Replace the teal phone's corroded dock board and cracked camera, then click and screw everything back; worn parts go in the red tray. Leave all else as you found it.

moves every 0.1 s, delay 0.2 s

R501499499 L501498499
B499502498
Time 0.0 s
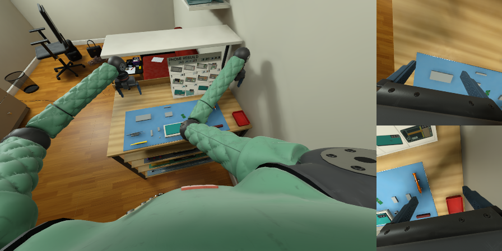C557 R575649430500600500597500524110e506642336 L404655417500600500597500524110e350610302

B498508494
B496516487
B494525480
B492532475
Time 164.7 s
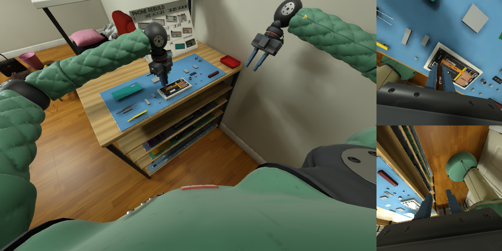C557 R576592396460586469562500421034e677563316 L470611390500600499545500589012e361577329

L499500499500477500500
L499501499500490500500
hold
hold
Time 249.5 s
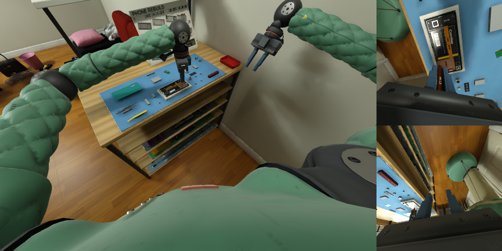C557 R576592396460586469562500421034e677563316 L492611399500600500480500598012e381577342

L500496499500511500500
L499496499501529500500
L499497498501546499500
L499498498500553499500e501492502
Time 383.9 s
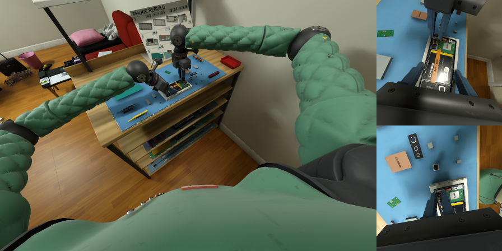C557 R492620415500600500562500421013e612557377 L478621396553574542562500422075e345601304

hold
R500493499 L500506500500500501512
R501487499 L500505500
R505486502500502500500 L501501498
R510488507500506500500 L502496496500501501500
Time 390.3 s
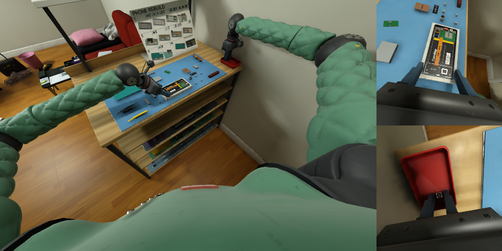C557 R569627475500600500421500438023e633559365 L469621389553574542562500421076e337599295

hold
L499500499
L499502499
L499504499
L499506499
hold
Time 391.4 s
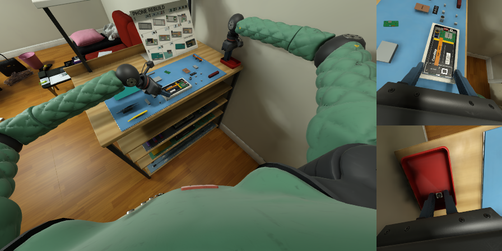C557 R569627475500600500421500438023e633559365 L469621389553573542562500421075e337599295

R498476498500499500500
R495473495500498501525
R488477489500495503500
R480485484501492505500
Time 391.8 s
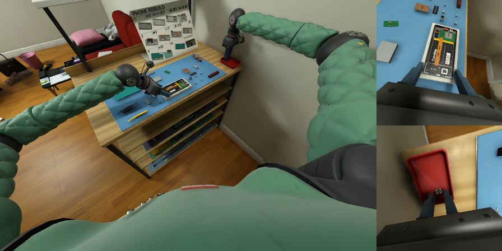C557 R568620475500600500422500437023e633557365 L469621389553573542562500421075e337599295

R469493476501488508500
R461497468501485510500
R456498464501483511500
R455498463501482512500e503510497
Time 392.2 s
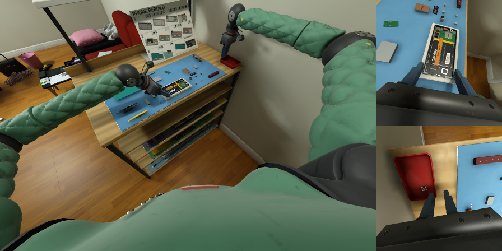C557 R558615466490600501432494427023e637556363 L469621389553573542562500421075e337599295

R455498464501482512500e500510499
R455499463501482512500e499511500
R454499462501482513500e498512501
R455498462501482513500
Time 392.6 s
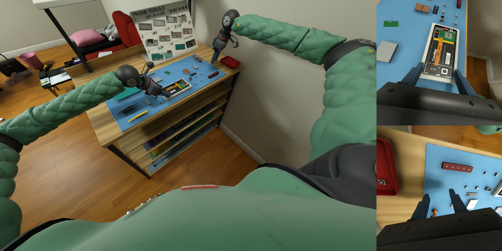C557 R539616451474597498456486411048e640560360 L469622389553573542562500421075e337600295

R454497461501481512500
R454497461501481512500
R455498462501482512500
R457498463501483512500
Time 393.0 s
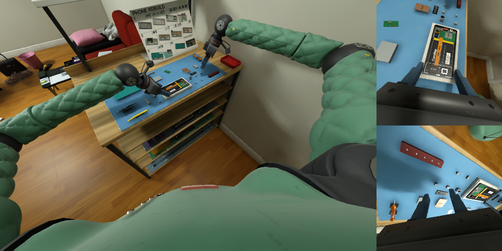C557 R520614435459591490485483403048e641563360 L469621389553573542562500421075e337599296

R455498461500482513500
R455498461500482512500e481517510
R456498461501482512500e480517510
R458497462501482512500e479518510
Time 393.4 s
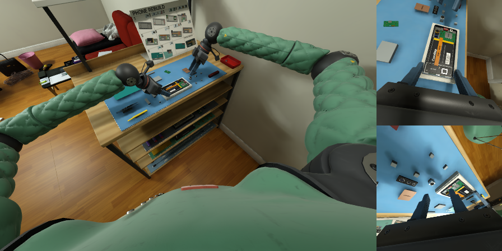C557 R501614419447582479514484402048e637570362 L469621389553573542562500421075e337599296

R457498461501482512500e476522511
R457497462501482512500e474523511
R461498464501483511500e474522510
R465498467501485510500e474520509
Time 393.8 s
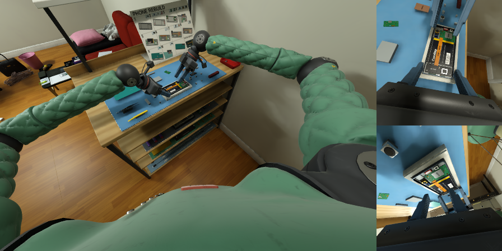C557 R483614403441573465541490409048e630577365 L469621389553573542562500421075e337599296

R472499474501489508500e477516508
R481502482500492506500
R489507489500495504500
R496511496
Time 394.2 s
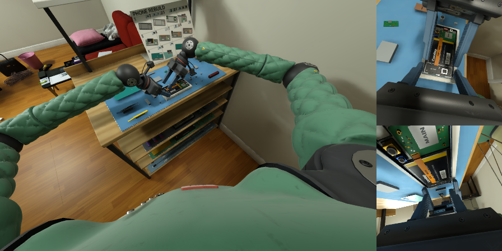C557 R470614390440566454560499420048e621585369 L469621389553573542562500421075e338599296

R499510498
R499506499
hold
R500500499
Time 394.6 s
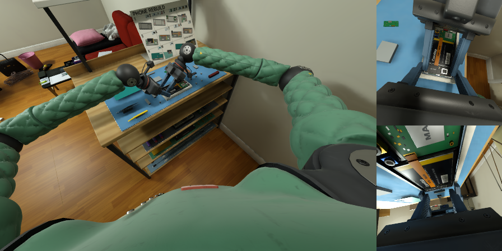C557 R468618388440564452562500421048e618588369 L469621389553573542562500421075e338600296

hold
hold
hold
hold
hold
R500499499
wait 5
R500501499
R500503498
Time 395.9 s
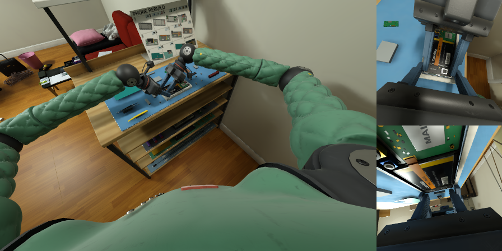C557 R468619388440564453562500421048e618589369 L469621389553573542562500421075e338600296

R500503498
R500502499
hold
R499500499
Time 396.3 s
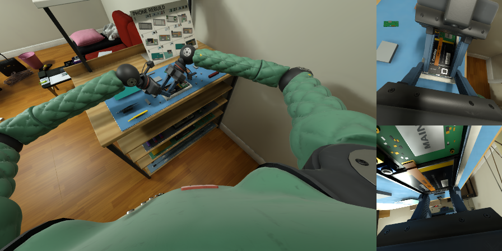C557 R468620388440564453562500421048e618589368 L469621389553573542562500421075e338600296

hold
hold
hold
R500500499500500500487
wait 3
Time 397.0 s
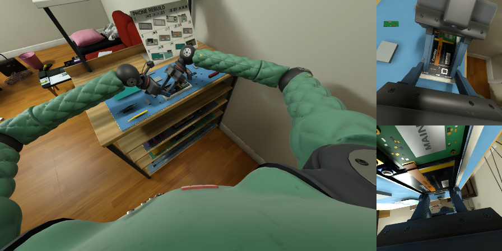C557 R468620388440564452562500421047e618590368 L469621389553573542562500421075e338600296

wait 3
R500498499
R500497499
R500496499
R500495499
R499496499
R499496500
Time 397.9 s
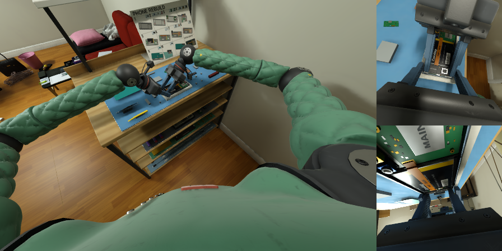C557 R468620388440564452562500421045e619589368 L469621389553573542562500421075e338600296

hold
R500497499
hold
hold
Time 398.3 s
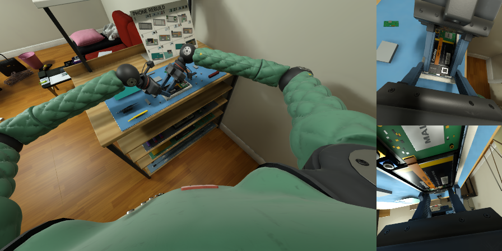C557 R468619388440564452562500421045e618589369 L469621389553573542562500421075e338600296

hold
R500499499500500500507
hold
hold
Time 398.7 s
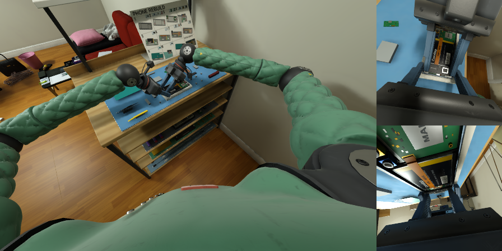C557 R468618388440564452562500421045e618589369 L469621389553573542562500421075e338600296

R499499499
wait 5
R500494500
R501489501
R504489504
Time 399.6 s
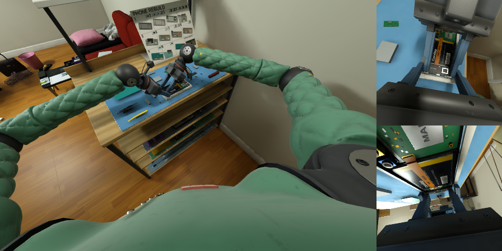C557 R468618388440564452562500421045e618589369 L469621389553573542562500421075e338600296

R509492510
R514495521
R517497532
R517499541e494496504
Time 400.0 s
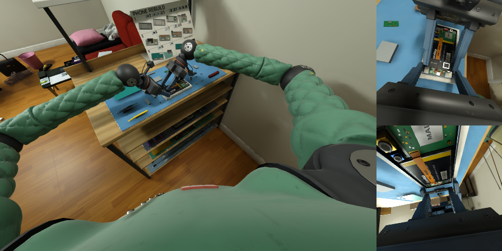C557 R470615391440564452562500421045e619587369 L469621389553573542562500421075e338600296

R517500545
R516500546
R516500545501500499500
R514499540
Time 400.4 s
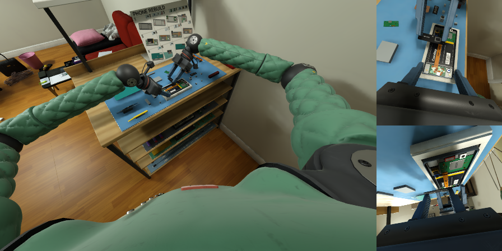C557 R477615408440564452562500422045e619586369 L469621389553573542562500421075e338600295

R512499534
R509503526
R505509516
R503515508
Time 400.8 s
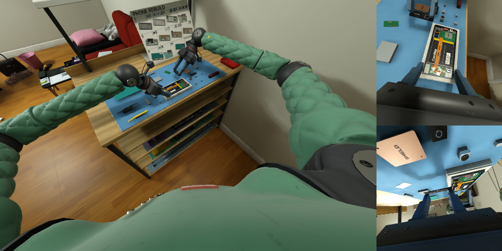C557 R484615426440564452562500422045e615585371 L469621389553573542562500421075e338600295

R501518502
R500516499
R500511499
R500507499
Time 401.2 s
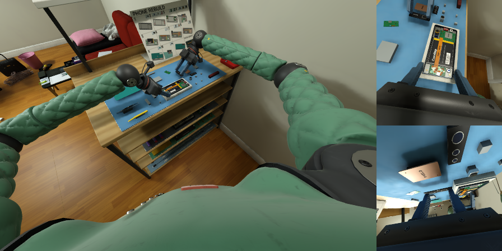C557 R485621430440564452562500422045e613587372 L469621389553573542562500421075e338600295

R499504499
R499501499
hold
hold
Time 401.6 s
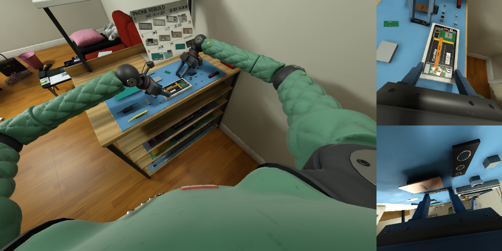C557 R486625430440564453562500422045e612589371 L469621389553573542562500421075e338600295

R499500499500500500510
R499500499500500500506
hold
hold
hold
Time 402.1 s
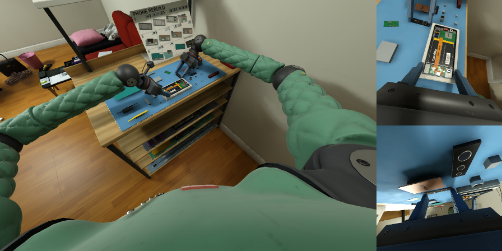C557 R485625431440564452562500422055e612589371 L469621389553573542562500421075e338600295

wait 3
R500493499
R500485499e496493504
R499476497
R497472494501500499465
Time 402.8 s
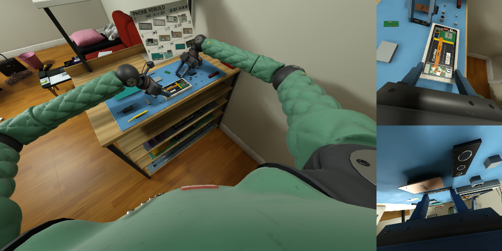C557 R486625430440564452562500422051e612589371 L469621389553573542562500421075e338600295

R494476487
R490485477502500498500
R485494467503500497500
R481497458503500496500
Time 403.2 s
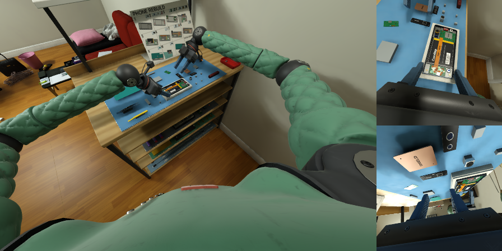C557 R484615428440565453562500422050e614584372 L469621389553573542562500421075e338600295

R479499451503500495500
R479499452504500495500e497495503
R480499455504500496500e495494504
R483499460503500496500
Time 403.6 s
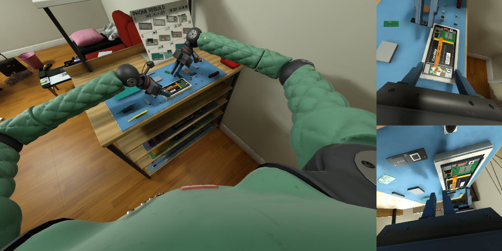C557 R477614411444571456562500421016e616582371 L469621389553573542562500421075e338600295

R487501471502500497500
R491504479501499498500
R495509488
R498512495
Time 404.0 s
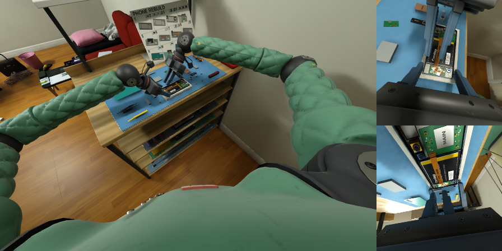C557 R470614394449576460562500421016e616580372 L469621389553573542562500421075e338600296

R500510499
R500506499
hold
hold
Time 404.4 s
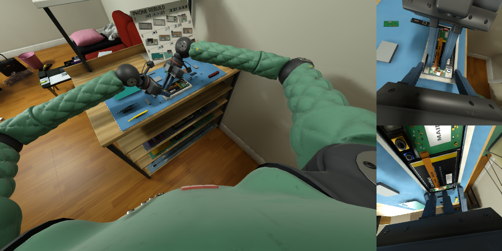C557 R468619392450576460562500422016e615582372 L469621389553573542562500421075e338600295

hold
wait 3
R500502499
R500504499
R500504499
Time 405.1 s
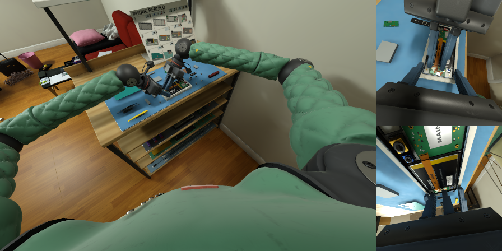C557 R468619391449576460562500422016e615582372 L469621389553573542562500421075e338600296

R500502499
hold
R500500499
hold
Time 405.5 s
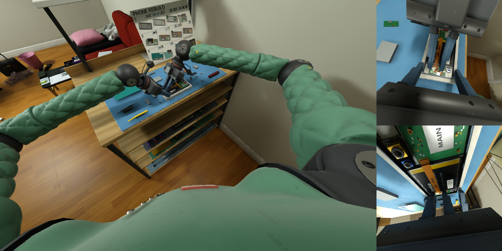C557 R468621391449576460562500422016e615583372 L469621389553573542562500421075e338600296

hold
R500500499500500499484
hold
hold
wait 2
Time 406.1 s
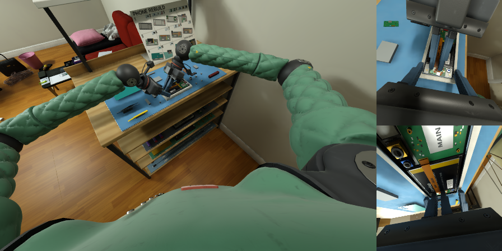C557 R469621391450577460562500422009e615583372 L469621389553573542562500421075e338600296

hold
R500499499
R500498499
R500496499
R500495499
R500495499
R500496499
hold
R500497499
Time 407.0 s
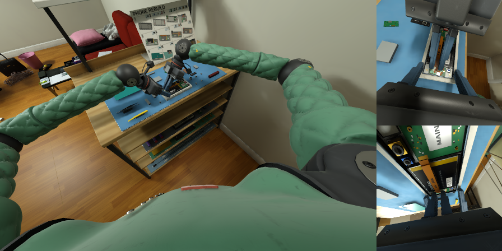C557 R469620391450577460562499422009e615582372 L469621389553573542562500421075e338600296

hold
hold
hold
R499499500501500500507
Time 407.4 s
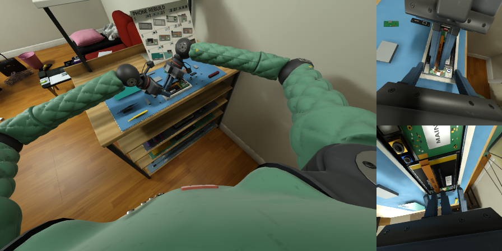C557 R469619391450577460562499422009e615582372 L469621389553573542562500421075e338600296

hold
hold
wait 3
R500494499
R500489500
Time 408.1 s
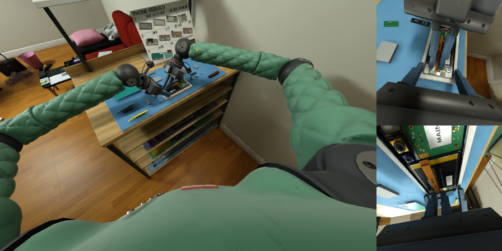C557 R468619391450577460562500422010e615582372 L469621389553573542562500421075e338600296

R498488504
R496491511
R493495522
R491497530e479499509
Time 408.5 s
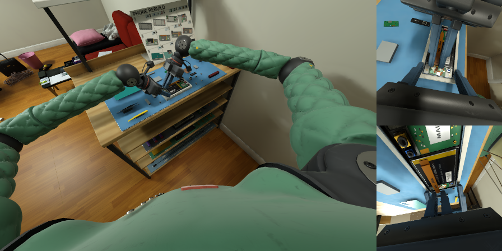C557 R468616392450577460562500422010e615581373 L469621389553573542562500421075e338600296

R490499533e477498510
R490500531
R493505523
R495510515
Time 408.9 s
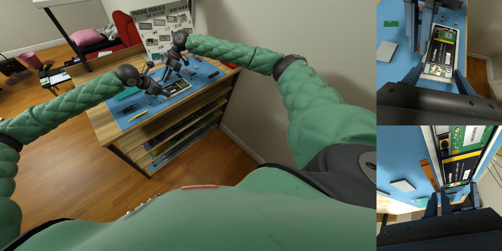C557 R465615404450577460563500422010e608580376 L469621389553573542562500421075e338600296

R498516507
R499518502
R500516500
R500511499
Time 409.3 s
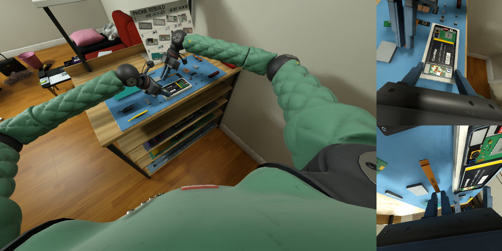C557 R463620412450577460562500422010e603581377 L470621389553573542562500421075e338599295

R500506499
R500504499
hold
hold
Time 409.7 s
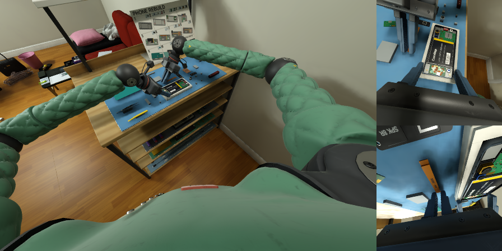C557 R463625412450577460562500422010e603584376 L470621389553573542562500421075e338599295

R500500499500500500510
R500500499500500500508
hold
hold
hold
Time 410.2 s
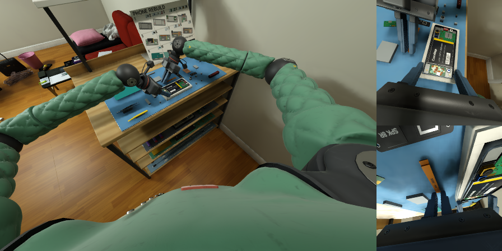C557 R462626412450577460562500422016e603584377 L470621389553573542562500421075e338599296

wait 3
R500494499
R500486498
R500476497
R502471494
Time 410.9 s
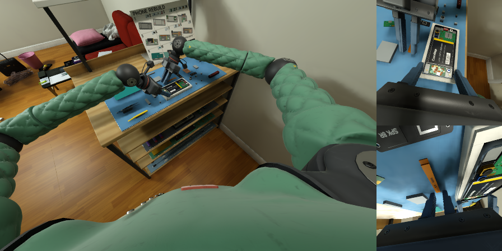C557 R463625412450577460562500422018e603584377 L470621389553573542562500421075e338599295

R505475487
R508484478e511494497
R512492467e517497494
R513496462
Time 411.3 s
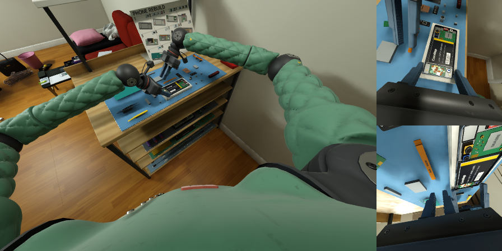C557 R464615409450577460562500422018e605580377 L470621389553573542562500421075e338599295

R510499463498500502500
R503499467497500503496
R496502475496500504500
R492504483496500505500
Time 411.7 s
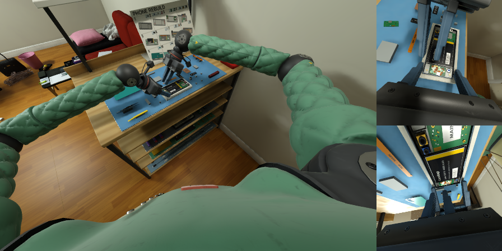C557 R468613395449576460562501422018e614579373 L469621389553573542562500421075e338600295

R495510490
R498513496
R500511498
R500507499
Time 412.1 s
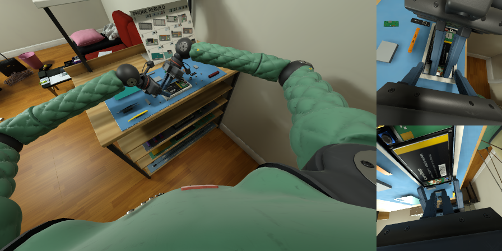C557 R466616387445571457562500421014e616584371 L469621389553573542562500421075e338600296

hold
R500500499
hold
hold
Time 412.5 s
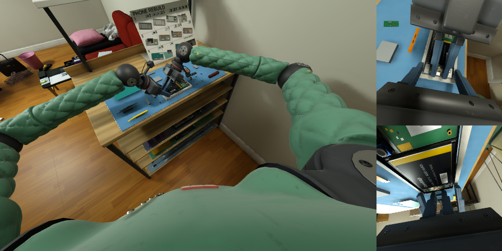C557 R466619387445571456562500422014e616586371 L469621389553573542562500421075e338600296

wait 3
R499501499
R499502499
R499503499
R499502499
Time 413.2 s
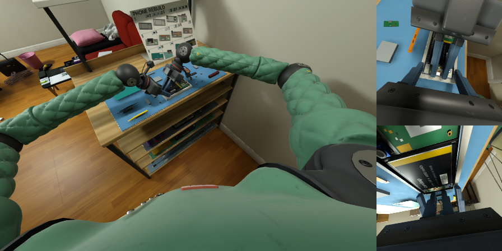C557 R466620387445571456562500422014e616586371 L469621389553573542562500421075e338600296

R500501499
hold
hold
R500500499500500500486
hold
